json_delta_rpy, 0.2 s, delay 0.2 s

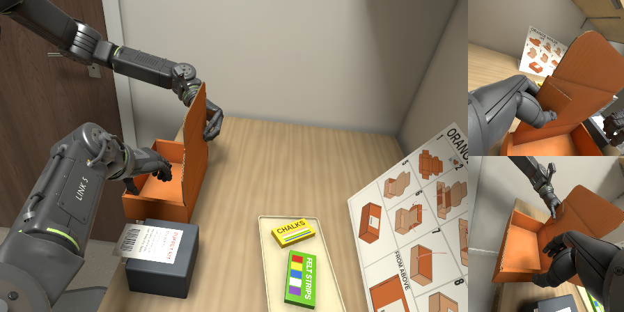R 359 -34 976, 7 16 -98, 75 64 16, 44, tips 13 11 105, 18 68 105, 3 68 105, -10 69 102, -23 71 92. L 502 104 994, -32 -87 -38, -94 35 0, 3, tips 12 -23 104, 17 -38 104, 4 -39 104, -11 -41 101, -22 -43 91. Base. Camera 394 -565 1442, 21 77 -60, 97 -21 7

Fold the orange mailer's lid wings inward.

{"right": {"position": {"x": -5.5, "y": -17.6, "z": 4.5}, "rotation": {"roll": 5.6, "pitch": 4.2, "yaw": -4.2}, "grip": 0.56}, "left": {"position": {"x": 0.0, "y": -0.3, "z": 0.1}, "grip": 0.01}}
